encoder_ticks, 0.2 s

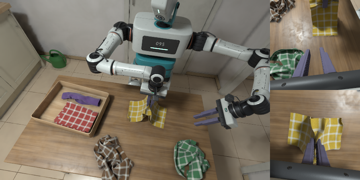R joints 91 15 -84 98 -88 97 89, 408 -7 111, 0 0 -100, -10 -100 0, 8. L joints 110 59 -111 87 -47 74 -72, 491 237 160, -2 -57 -82, -100 3 0, 30. Torso joints 305. Base. Camera 829 -77 800, -59 -3 -80, -14 99 6
3079,2216,1098,3165,1041,3146,3063,8,3301,2720,786,3038,1517,2892,1232,30,305,0,0,2048

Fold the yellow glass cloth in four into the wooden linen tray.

3113,2215,1125,3155,1076,3177,3060,5,3301,2720,786,3037,1517,2892,1232,30,305,0,0,2048
